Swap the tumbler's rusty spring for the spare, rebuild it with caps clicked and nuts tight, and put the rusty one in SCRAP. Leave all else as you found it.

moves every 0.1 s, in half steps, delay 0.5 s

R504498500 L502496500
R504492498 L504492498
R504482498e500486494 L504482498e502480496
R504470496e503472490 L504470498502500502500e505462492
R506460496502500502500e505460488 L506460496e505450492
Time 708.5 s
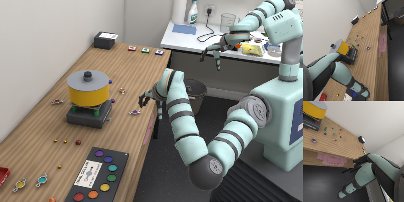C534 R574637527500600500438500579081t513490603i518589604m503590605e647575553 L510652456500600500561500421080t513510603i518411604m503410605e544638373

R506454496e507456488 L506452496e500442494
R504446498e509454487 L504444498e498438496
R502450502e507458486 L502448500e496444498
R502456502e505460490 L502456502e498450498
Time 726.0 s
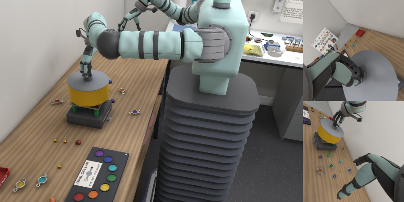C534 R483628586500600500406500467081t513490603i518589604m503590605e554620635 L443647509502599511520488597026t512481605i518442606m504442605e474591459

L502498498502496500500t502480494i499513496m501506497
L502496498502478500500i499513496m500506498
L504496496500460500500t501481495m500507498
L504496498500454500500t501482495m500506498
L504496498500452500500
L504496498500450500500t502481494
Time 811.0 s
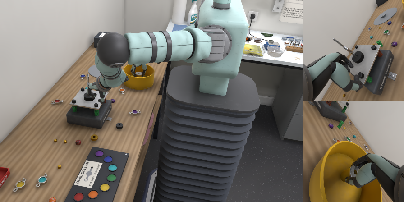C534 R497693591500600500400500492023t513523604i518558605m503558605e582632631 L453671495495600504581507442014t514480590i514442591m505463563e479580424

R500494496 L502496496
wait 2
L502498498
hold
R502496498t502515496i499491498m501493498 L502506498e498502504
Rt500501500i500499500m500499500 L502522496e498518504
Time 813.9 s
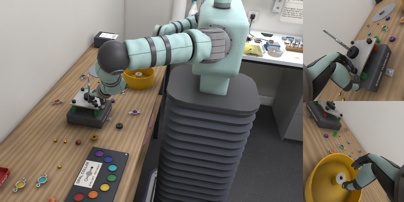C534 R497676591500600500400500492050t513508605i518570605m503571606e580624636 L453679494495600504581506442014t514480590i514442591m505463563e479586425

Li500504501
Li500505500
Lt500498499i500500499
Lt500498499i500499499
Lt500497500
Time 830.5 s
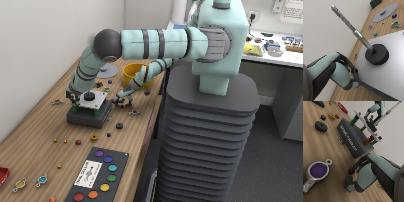C534 R479704530493600498402493480015t514520591i514559592m505537562e548654596 L428679499495600505569507428005t515474590i515448592m505464562e475583439

R502494502 L504496500m500500497
R502480500 Lt504475482i506524482m500500497
R502466500
R502464500 Lm500500497
R502470500e492496503
R502476500e490496503
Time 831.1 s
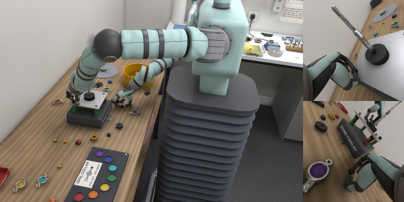C534 R479704530493600498402493480015t514520591i514559592m505537562e548654596 L428679499495600505569507428003t515472590i515448591m505464560e475583439

R500484500 Lm500500498
R500490500
hold
Lm500499499
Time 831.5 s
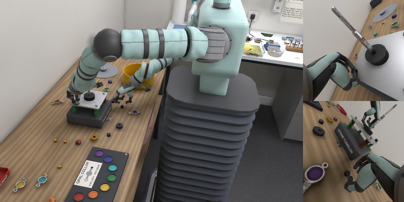C534 R479698530493600498402493480015t514520591i514559592m505537562e548654597 L429678499495600505569507428003t514471591i515448592m505464556e475583439

hold
hold
hold
L502494500
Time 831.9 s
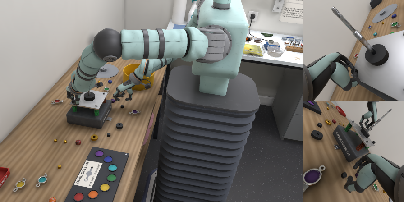C534 R478695530493600498402493480015t514520591i514559592m505537562e547653597 L429678499495600505569507428003t514471591i515448592m505464554e475583439

L502490500
L502486500
L502484500
L502480500
L502478498
R504498500
hold
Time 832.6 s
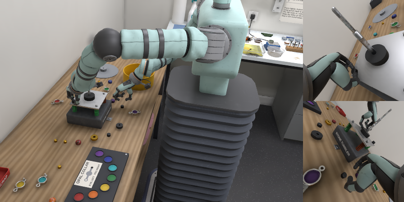C534 R478695530493600498402493480015t514520591i514559592m505537562e547653597 L428678499495600505569507428003t514471591i515449592m505463553e475582439

hold
hold
hold
L504496500
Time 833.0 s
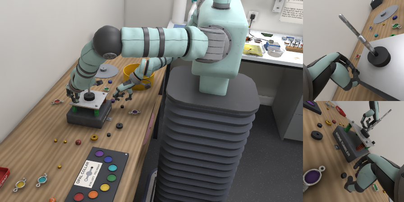C534 R479695530493600499402493480015t514520591i514559592m505537562e547653597 L428676499495600505569507428003t514472591i515449592m505463553e475580438

L506496500
R502496498
Lt505475479
L502496500
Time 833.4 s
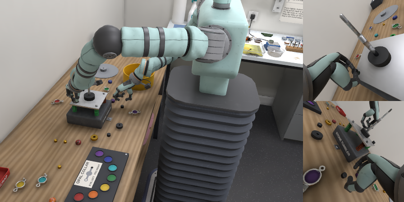C534 R478695530493600498402493480015t514520591i514559592m505537562e547653597 L428676499495600505569507428003t514472591i515449592m505463553e475580438

hold
hold
R500472500500498500500 L502490496t504478483i505521484
R494446500500496500500 L503484488t503482487i504518488m500499499
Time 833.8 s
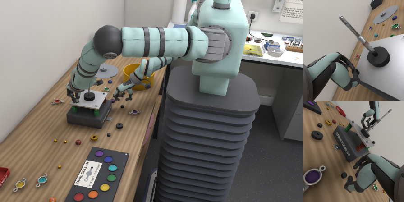C534 R479695530493600498402493480015t514520591i514559592m505537562e547653597 L429676499495600505569507428003t514472591i515449592m505463553e475580438

R474428496500492500500 L502488468t503485490i503515491
R452418494500490500500e438468499 L502496444500502500500t503487491i503513492
R431426489500488500500 L502510422500504498500t502488493i502512493
R413442488500488500500 L499520406500504500500t502489494i502510494
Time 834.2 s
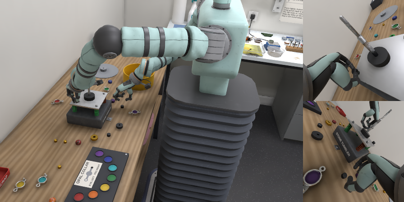C534 R478695530493600498402493480015t514520591i514559592m505537562e547653597 L429676499495600505569507428003t515472591i515449592m505463553e475580438

R401458487500488500500 L499528400500504500500t502489494i502509495
R399472487500488500500 L501532404t502490495
R405484489500490502500 L501538406500502500500
R414492492500492502500 L503544410500504500500t501490495i501508496
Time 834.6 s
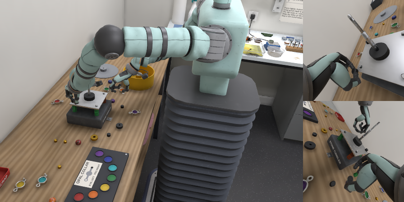C534 R472680530493600498404493475015t514520591i514559592m505537562e539649597 L429674492495600505569507428004t515473591i515450592m505462552e476578432

R436496493500494502500 L504550420500504500500
R456498497498494502500 L503554432500504502500
R474500500 L503554456i501507496
R486500501 L503550482
